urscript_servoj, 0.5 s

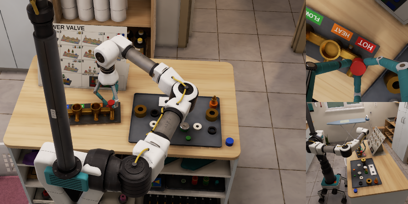R joints 93 19 -82 83 -92 98 -41, 547 33 72, 0 0 -100, 25 -97 0, 27, tips 0 -18 199, 19 11 199, -17 11 199. Torso joints 302. Base. Camera -690 -415 1495, 66 14 -74, 21 -98 1
servoj([1.6302, 0.3248, -1.4284, 1.4405, -1.6087, 1.7068, -0.7139])
rq_move(215)
set_thumb([0.000, -0.018, 0.199])
set_index([0.019, 0.011, 0.199])
set_middle([-0.017, 0.011, 0.199])
set_torso([0.302])
set_base([0.000, 0.000, 0.0000])

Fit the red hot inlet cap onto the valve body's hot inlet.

servoj([1.6160, 0.3201, -1.4112, 1.4277, -1.6218, 1.7152, 0.6284])
rq_move(236)
set_thumb([0.000, -0.005, 0.194])
set_index([-0.001, 0.001, 0.192])
set_middle([0.001, -0.003, 0.192])
set_base([0.000, 0.000, 0.0001])
